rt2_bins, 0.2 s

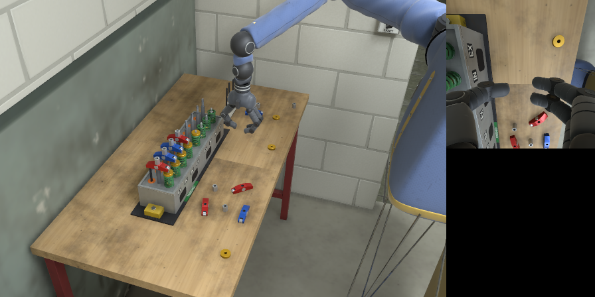R 731 -297 128, 0 0 -100, -100 2 0, 35, tips 0 -30 159, 15 28 161, -15 28 160. Base. Camera 251 1156 1162, 29 -75 -60, -93 -36 0

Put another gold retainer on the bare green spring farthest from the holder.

0 102 107 111 130 128 84 196 128 128 128 128 128 128 128 128 128 128 128 128
